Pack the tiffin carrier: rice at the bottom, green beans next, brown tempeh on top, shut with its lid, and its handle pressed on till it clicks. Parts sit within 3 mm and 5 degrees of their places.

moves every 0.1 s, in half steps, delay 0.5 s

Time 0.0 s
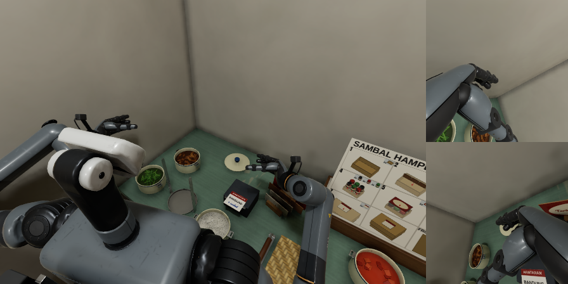C540 R535643385413519546550541576096t517487622i529606624m506607625r482607621e548678274 L417615413583519553556474422096t517513622i529394624m506393625r482393621e327624314

hold
R500496500 L500496500
R500488500e500488500 L500488500e500488500
R500476500e499476498 L500478500e499476498
R500466500e499464498 L500466500e499464498
R500458500e501458502 L499456498e500460500
R500448500e504456505 L500448500e499456503
R500450500e505456502 L500452500e500458504
R500456500e502458499 L500458500e500460500
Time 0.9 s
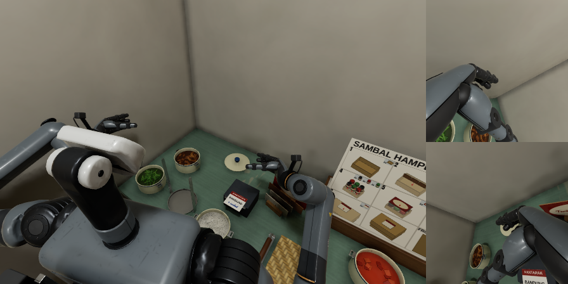C540 R535640385413519546550541576096t517487622i529606624m506607625r482607621e548676274 L417613413583519553556474422096t517513622i529394624m506393625r482393621e327622314

R499460498e499460498 L500460500e500458500
R499460498e500460500 L500458500e500460500
R500458500e501460502 L500458500e500460500
R500460500e498460501 L500462500e499460498
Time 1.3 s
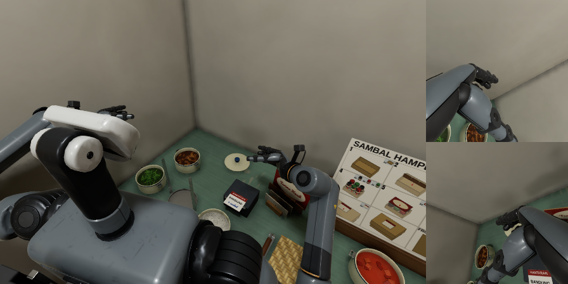C540 R535629385414519546550541576096t517487622i529606624m506607625r482607621e549666275 L417602413582519553557474422096t517513622i529394624m506393625r482393621e327612314

R500462500e497460499 L500462500e499460498
R500462500e499460498 L500460500e500460500
R500460500e500460500 L500458500e500460500
R500458500e500460500 L500458500e500460500
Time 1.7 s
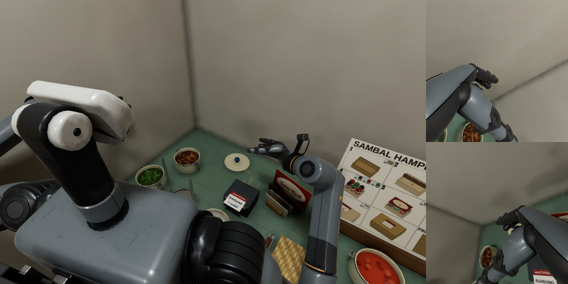C540 R535620385413519546550541576096t517487622i529606624m506607625r482607621e549657275 L417593413583519553556474422096t517513622i529394624m506393625r482393621e327603314

R500458500e500458500 L500458500e500460500
R500458500e500458500 L500458500e500458500
R500460500e499460498 L500460500e499458498
R500462500e499460498 L500462500e499460498
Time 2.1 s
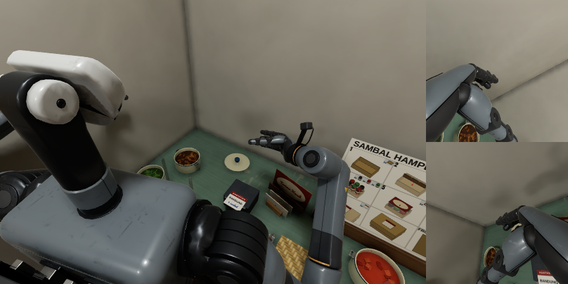C540 R535611385413519546550541576096t517487622i529606624m506607625r482607621e549648275 L417584413583519553556474422096t517513622i529394624m506393625r482393621e327594314

R500468500e494462496 L500468500e500462496
R500478500e491470495 L500478500e500468496
R500488500 L500490500e499484496
R500496500
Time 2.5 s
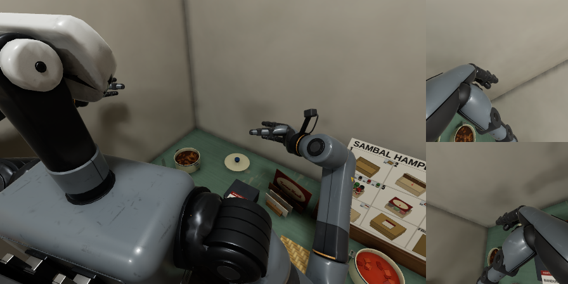C540 R535602385414519546550541576096t517487622i529606624m506607625r482607621e549639275 L417575413583519553556474422096t517513622i529394624m506393625r482393621e327585314

L500498500
hold
hold
hold
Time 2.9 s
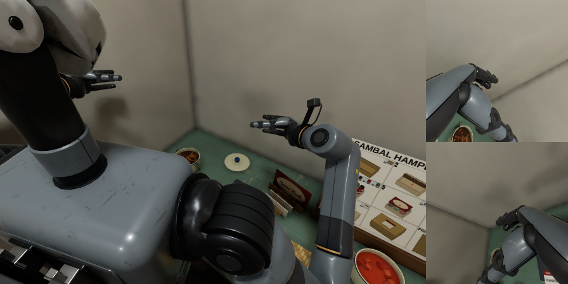C540 R535597385413519546550541576096t517487622i529606624m506607625r482607621e548632274 L417570413583519553556474422096t517513622i529394624m506393625r482393621e327578313

B495500497
B484500489
B470501479
L499494486 B458501471
R499494481 B448502466
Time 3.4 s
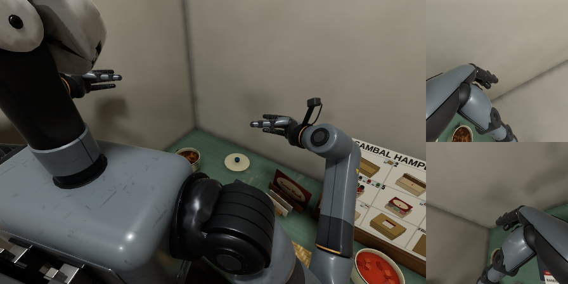C540 R535597385413519546550541576096t517487622i529606624m506607625r482607621e548632274 L417570413583519553556474422096t517513622i529394624m506393625r482393621e327578314

L497494488 B443502463
B441502461
B443502464
B450502467
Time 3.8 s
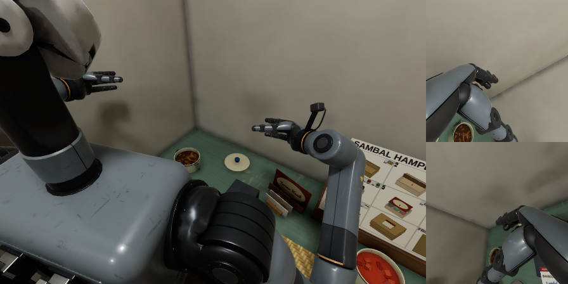C540 R537598374416519550553542574096t517487622i529606623m506607625r482607621e544632257 L420570407585519549553473419096t517513622i529394623m506393625r482393621e325578309

R500500504 B459501474
B471501483
R502502510 L501504508 B485500492
hold
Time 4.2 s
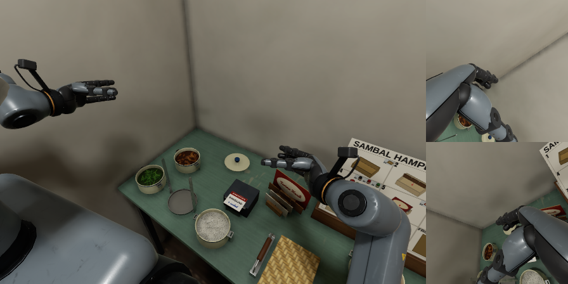C540 R537597336422519559561541567096t517487622i529606623m506607625r482607621e531632222 L425569384590519540543474414096t517513622i529394623m506393625r482393621e319578299

hold
hold
hold
hold
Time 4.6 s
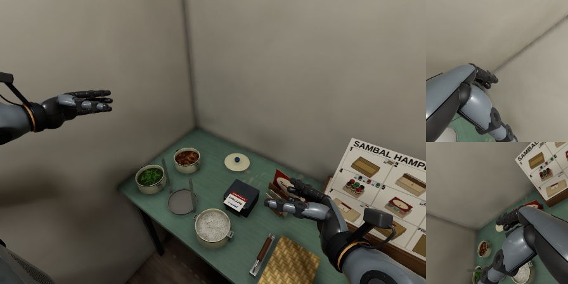C540 R535596314427519565566541563096t517487622i529606623m506607625r482607621e522632204 L426569369593519533537474411096t517513622i529394623m506393625r482393621e316578294

B500500500
L502500499499500496500
L506504504494502491500
L509506501489504483500
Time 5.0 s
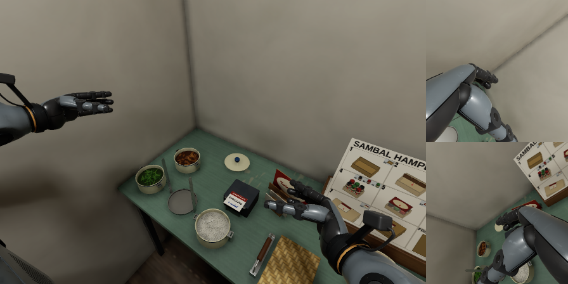C540 R536597316426519565566541563096t517487622i529606623m506607625r482607621e523632205 L427570371593519533537474411096t517513622i529394623m506393625r482393621e316578294

L512504493483504474500
L515502490478506466500
L518504491472508457500
L519504493465508449500e506538500
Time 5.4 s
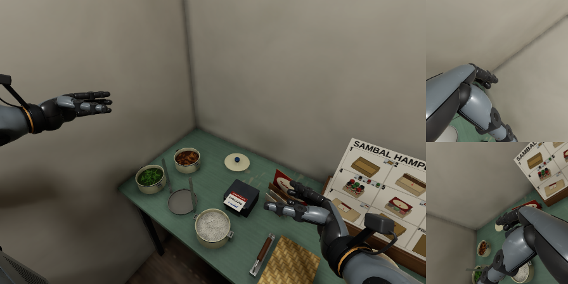C540 R535597315426519565566541563096t517487622i529606623m506607625r482607621e523632205 L427570370593517533536472411096t517513622i529394623m506393625r482393621e316579294

L521500494460510443500e507544501
L521496494454510434500
L520494496448510428500
L517492500443510422500
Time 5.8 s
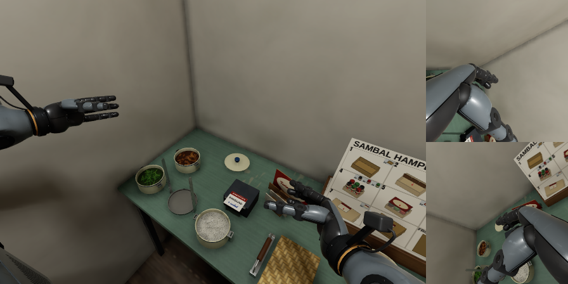C540 R535597315426519565566541563096t517487622i529606623m506607625r482607621e523632205 L430570369596500528524453415096t517513622i529394623m506393625r482393621e317583294

L513494506437510417500
L509498512432510415500e524556506
L509504518428512410500e525552507
L509514522423512410500e532556511
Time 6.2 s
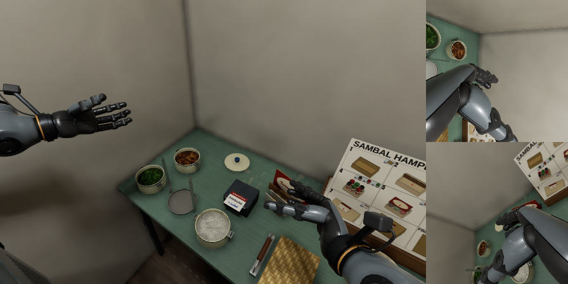C540 R535597316426519565566541563096t517487622i529606623m506607625r482607621e523633205 L434568367589464527489424436096t517513622i529394623m506393625r482393621e319593295

L512526525420512411500e537560511
L519540525416512413500e542560513
L527554524414512414500e545556515
L537570518412512419500e547552516
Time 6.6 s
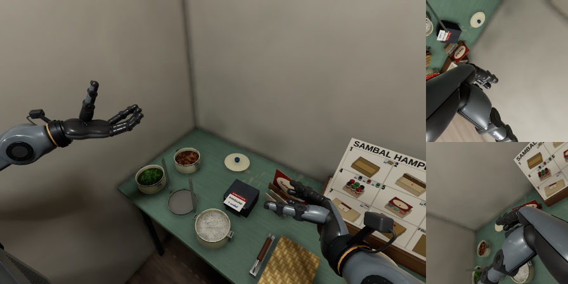C540 R535597315426519565566541563096t517487622i529606623m506607625r482607621e523632205 L436566370557434549434428479096t517513622i529394623m506393625r482393621e324605296

L548582507412512425500e547548516
L559592496412512432500e548542518
L570594481415512439500e548536518
L577596465417510447500e550532517
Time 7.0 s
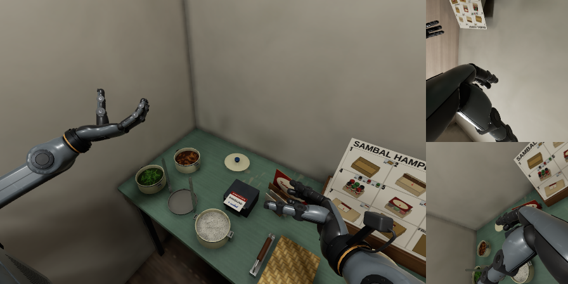C540 R535597315426519565566541563096t517487622i529606623m506607625r482607621e523632205 L438574377520452585402487515096t517513622i529394623m506393625r482393621e333618299

L580594451420510456500e548528518
L579588438425508463500e545524516
L575582429431506472500e543520515
L569574425437506478500e540518514
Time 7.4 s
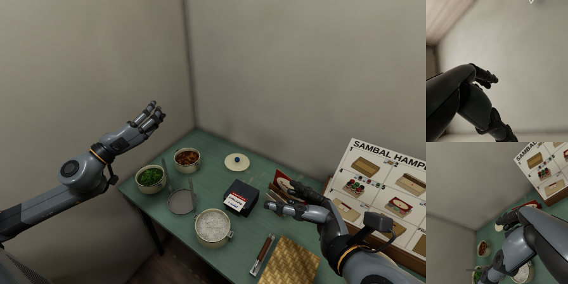C540 R535597315426519565566541563096t517487622i529606623m506607625r482607621e523632205 L449595378515508599415552508096t517513622i529394623m506393625r482393621e344629303

L558566425447506485500e536514514
L548556427453506491500e530512512
L540546432460504492500e528508510
L531536442468502495500e523506508
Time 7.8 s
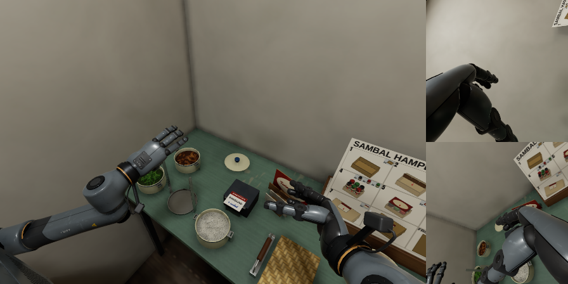C540 R535597315426519565566541563096t517487622i529606623m506607625r482607621e523632205 L467617366530555578436572474096t517513622i529394623m506393625r482393621e355634306

L523528454476502499500e519504505
L515520468483502500500e512502504
L508510482491502499500e506502504
hold
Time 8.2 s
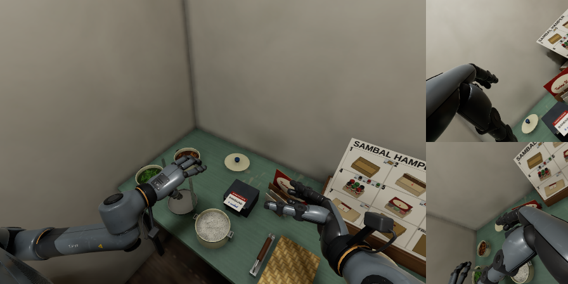C540 R535597315426519565566541563096t517487622i529606623m506607625r482607621e523633205 L480632348540577550442563448096t517513622i529394623m506393625r482393621e362637308

hold
hold
hold
L499514498t500498501i500502501m500503500r500503500
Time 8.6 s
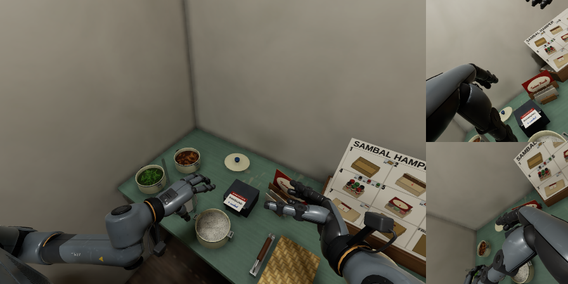C540 R535597315426519565566541563096t517487622i529606623m506607625r482607621e523632205 L485638339541584536443555439096t517513622i529394623m506393625r482393621e365638309

L499528498t500492502i499508501m500508500r501508500
L498534501t500489501i499511501m500512500r501512500
L498538501t500489501i499512500m500512500r501512500
L498542501t500488500i499511500m500512500r501512500
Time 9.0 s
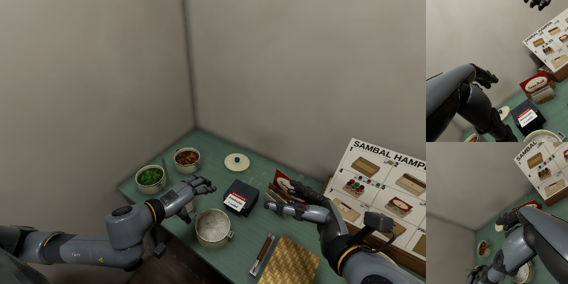C540 R535597315426519565566541563096t517487622i529606623m506607625r482607621e523633205 L485638338542584536443555439096t517513622i529394623m506393625r482393621e365638309

L499542498t500488500i499512500m500512500r501512500
L499540498498500501500t500488500i499512500m500512500r501512500e491498495
L498540501t500489500i499512500m500512500r501512500e492498497
L498540501t500489500i499512500m500512500r501512500e494500491
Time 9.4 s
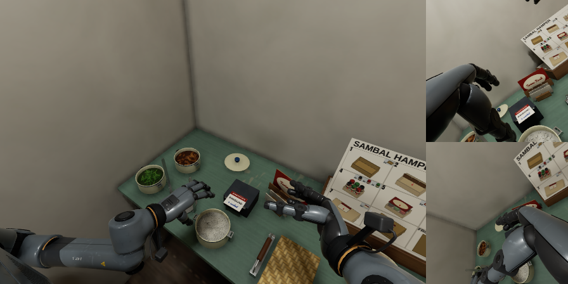C540 R535597315426519565566541563096t517487622i529606623m506607625r482607621e523633205 L485645338542584536443555439081t517502624i528406625m506404625r483405621e363638307

L498542501t500490500i499512500m500512500r501512500e496500491
L498540501t500491500i500505500m500505500r500505500e496500491
L499540498t500493500i500504500m500505500r500505500e496502491
L499540498t500494499i500505499m500503499e499504492
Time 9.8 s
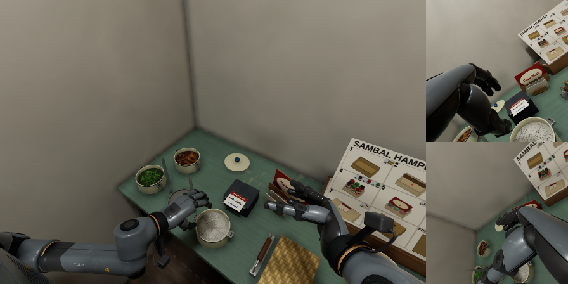C540 R535597315426519565566541563096t517487622i529606623m506607625r482607621e523632205 L485654338541584535443554439052t517488624i527420625m506419625r484420621e362638305

L500542500t500499500i500502500m500502500e499502492
L498540501t500495499i500503500m500502500e501502493
L497540499t501485496i499507498m500504499e501502493
L497542499t499500500i500499500m500501500e502504495
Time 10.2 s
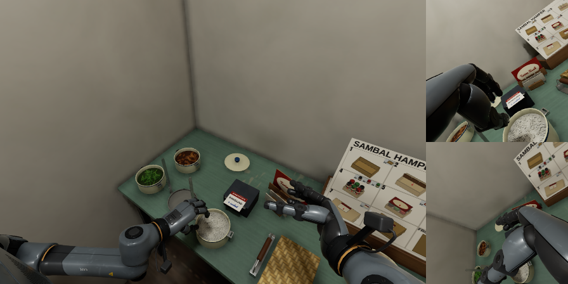C540 R535597315426519565566541563096t517487622i529606623m506607625r482607621e523632205 L484663338541584535442554439031t517477624i526430625m506429625r485430621e361639303

L498542501m500499500
L498540501t499508502
L500540500t500504501
L500540500
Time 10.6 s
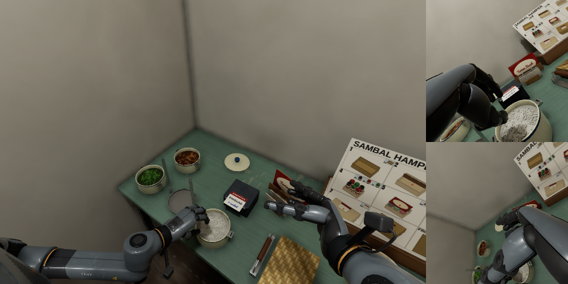C540 R535597315426519565566541563096t517487622i529606623m506607625r482607621e523632205 L484673338541584535443554439020t517470623i525435624m506433624r486432621e361639301

L500540500
L500540500
L500538500
L500532500
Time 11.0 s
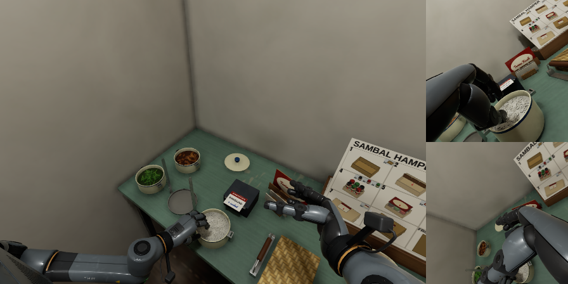C540 R535597315426519565566541563096t517487622i529606623m506607625r482607621e523633205 L484682338541584535442554439025t516474623i525432625m506432624r486432621e362640300

L500524500
L498512501
hold
hold
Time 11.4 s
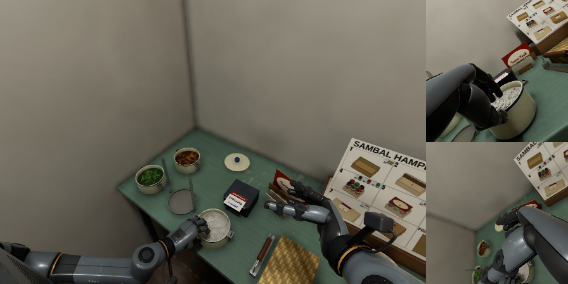C540 R535597315426519565566541563096t517487622i529606623m506607625r482607621e523633205 L484691337541584535443554439026t517475624i525432625m506432624r486432621e364641299

hold
Lt500494500i500505500m500504500r500505500
hold
Lm500504500r500505500
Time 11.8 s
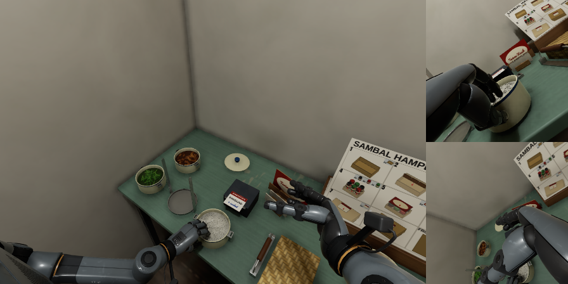C540 R535597315426519565566541563096t517487622i529606623m506607625r482607621e523633205 L484694338541584535442554439026t517475624i525432625m506432624r486432621e365641299

Lt500495500i500505500m500505500r500505500
Lt500496500i500505500r500505500
Lt500495500i500505500m500505500r500505500
Lt500501500i500505500m500505500r500506500
Lt500501500i500505500m500505500r500501500
Li500505500m500505500
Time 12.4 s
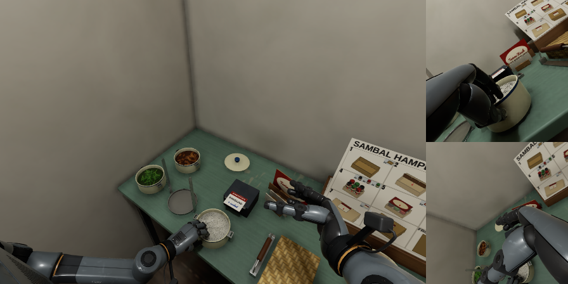C540 R535597315426519565566541563096t517487622i529606623m506607625r482607621e523633205 L484694338541584535442554439016t517469624i525437625m506436624r486437621e365641299

Li500505500m500505500
Lm500505500
Lt501486496i499507497m500502499r500503499
Lt503473490i499513494m500504497r500505498
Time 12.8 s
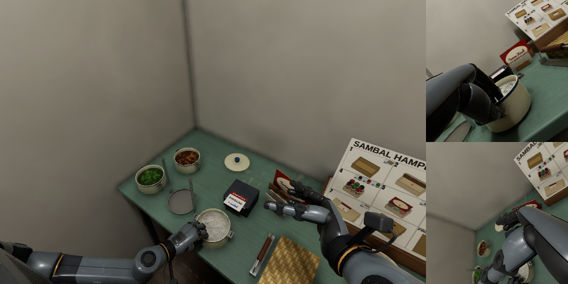C540 R535597315426519565566541563096t517487622i529606623m506607625r482607621e523633205 L484694337541584535442554439009t517467624i524443625m506442624r486442622e365641299

Lt505465484i499518490m500506495r500506498
Lt504468485m500507496
Li498520491m500508496r501506497
Li498520490r501507497
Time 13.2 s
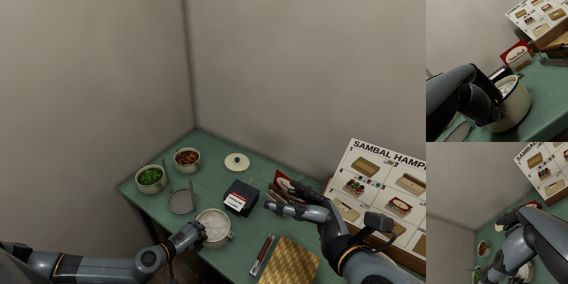C540 R535597315426519565566541563096t517487622i529606623m506607625r482607621e523633205 L484694338541584535442554439004t517468624i524446625m506448625r486442621e365641299

hold
Lr500506498
hold
hold
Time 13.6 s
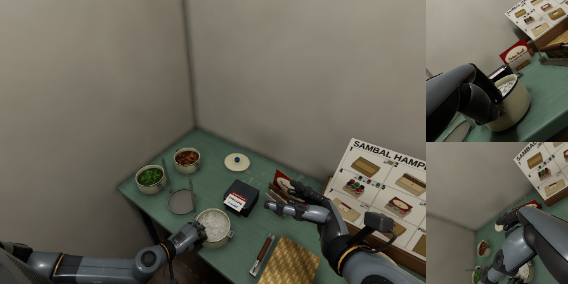C540 R535597315426519565566541563096t517487622i529606623m506607625r482607621e523633205 L484694337541584535442553438000t517462623i524447624m506448623r486442621e365641299

L500496500
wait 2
L499486498
L499472498
L500458500e489494504
L500442500e487492505
L500426500e486494503
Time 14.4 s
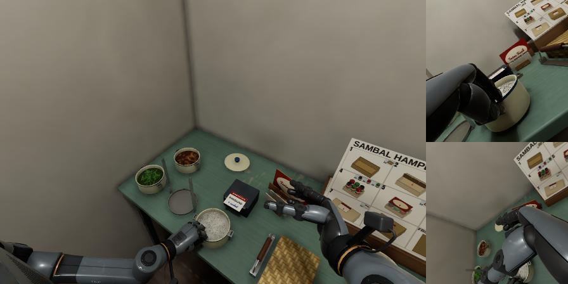C540 R535597316426519565566541563096t517487622i529606623m506607625r482607621e523633205 L484694338541584535442553438000t517463623i524447624m506448623r487443621e365641299

L499416503e487494505
L500404506e490492513
L503396507e496492521
L502392510e500492528
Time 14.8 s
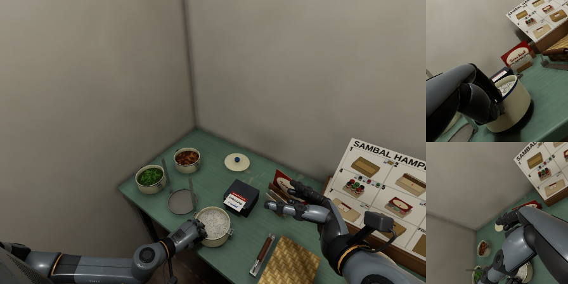C540 R535597316426519565566541563096t517487622i529606623m506607625r482607621e523632205 L484687338541584534442553438000t517463623i524447625m506448624r487443621e363640300

L501392514504502499500e505490535
L503392518e510488541
L503394523502504499500i498521490r501507497
L501394530
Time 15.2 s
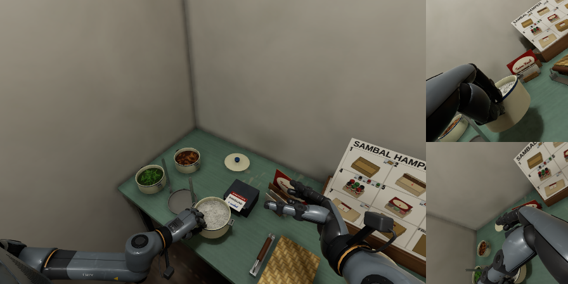C540 R535597315426519565566541563096t517487622i529606623m506607625r482607621e523632205 L484668339541584534442553438000t517462623i524447625m506448624r487443621e361639303

L497398536502504499500
L494402543501506497500e508470559
L487408553503506497500e498460561
L475424566504506499500
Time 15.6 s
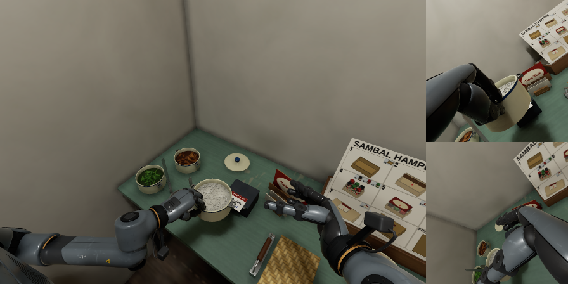C540 R535597316426519565566541563096t517487622i529606623m506607625r482607621e523632205 L485645343542584534441554439000t517462623i524447625m506448624r487443621e363636312

L461446576504506499500
L444478576503506497500
L429510571501508497500
L419532556502508499500
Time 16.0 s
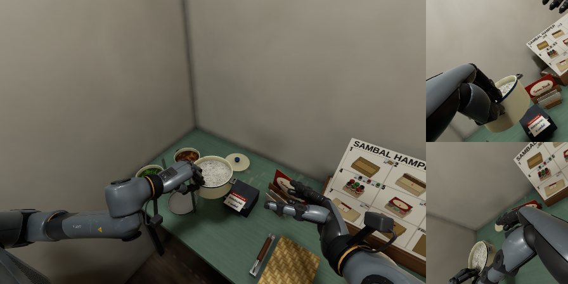C540 R535597315426519565566541563096t517487622i529606623m506607625r482607621e523633205 L484623352543584532439554442000t517463623i524447625m506448624r487443621e365630325

L417542540504508499500
L422546525504508499500
L430540513504506499500
L439532505501504497500
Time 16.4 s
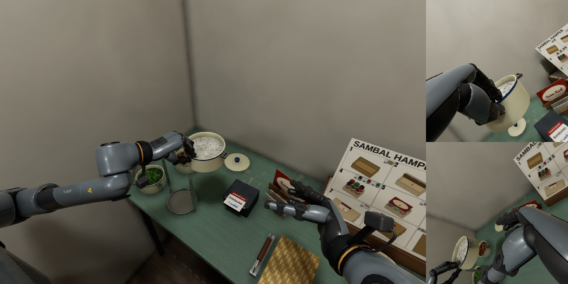C540 R536597316426519565566541563096t517487622i529606623m506607625r482607621e523633205 L474615368545584530436554445000t517463623i524447625m506448623r487443621e351619327

L450524498501504497500
L464516497
L478510498502502499500
L488504498
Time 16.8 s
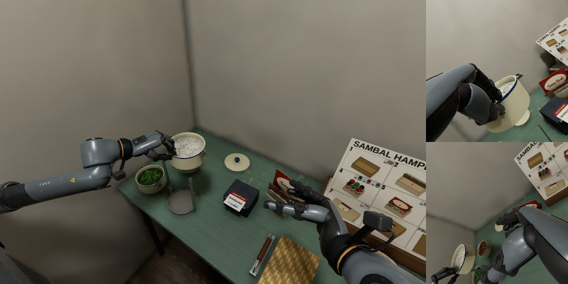C540 R535597316426519565566541563096t517487622i529606623m506607625r482607621e523633205 L457625376547584528433555450000t517463623i524447625m506449623r487444621e334610316

hold
hold
hold
hold
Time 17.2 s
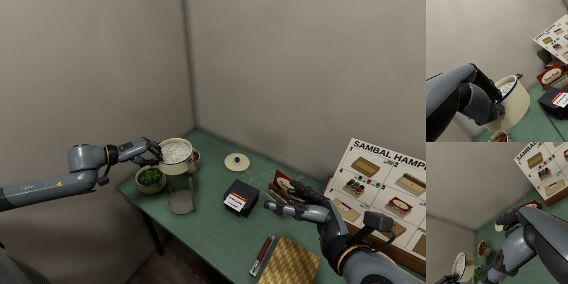C540 R535597316426519565566541563096t517487622i529606623m506607625r482607621e523633205 L447630376549583527432555452000t517463623i524447625m506449623r487444621e328605310

Li498522489m500506497
L499498498
hold
hold
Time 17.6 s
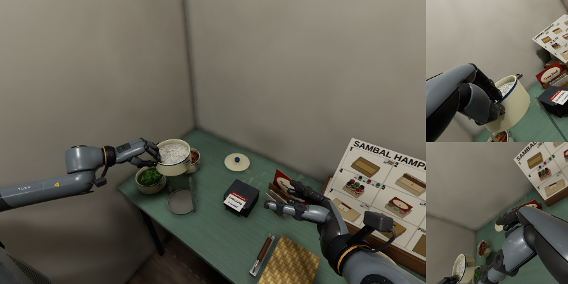C540 R535597316426519565566541563096t517487622i529606623m506607625r482607621e523633205 L446631376549583526432555452000t517463623i524447625m506449623r487444621e328604309

hold
L500510500502502499500
L500526500502504499500
L501538502499506498500
L501546502499506498500
L500546500
L499540498
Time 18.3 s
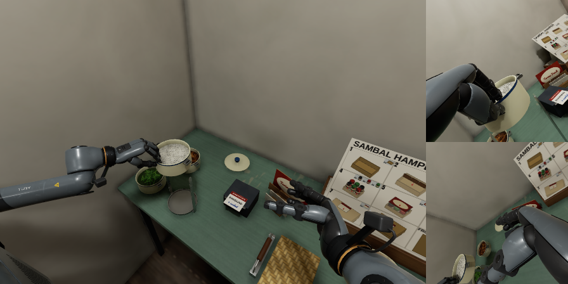C540 R535597316426519565566541563096t517487622i529606623m506607625r482607621e523633205 L446631376549583526431555453000t517463623i524447625m506448624r487444621e328605309

L499528498
L499518498
L499506498
hold
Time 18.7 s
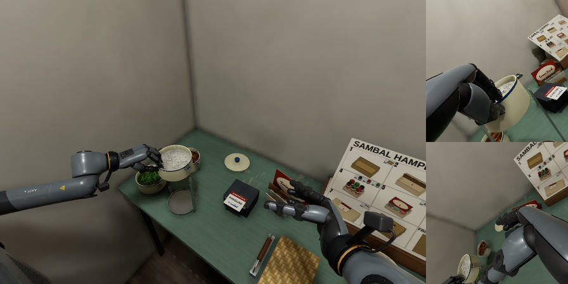C540 R535597316426519565566541563096t517487622i529606623m506607625r482607621e523633205 L446641376550584524430555455000t517463623i524447625m506448624r487444621e329608309

hold
hold
L499498498
L499500498
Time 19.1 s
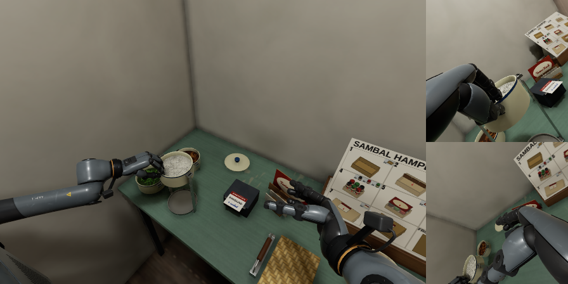C540 R535597316426519565566541563096t517487622i529606623m506607625r482607621e523633205 L446647376550583524430555455000t517463623i524447625m506448624r487444621e331611307

L497504499
L500506500
L500508500
L499508498
L499508498
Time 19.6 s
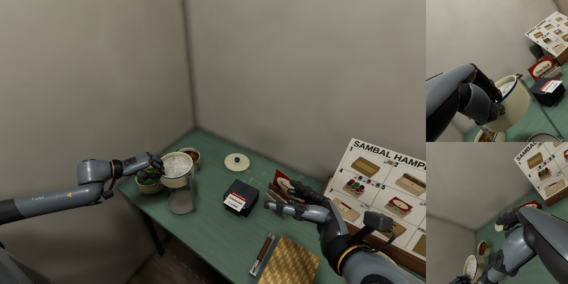C540 R535597316426519565566541563096t517487622i529606623m506607625r482607621e523633205 L446647376550584524430555455000t517463623i524447625m506448624r487444621e331611307

L499508498
L499508498
L499506498
L500502500t504471486i498523488
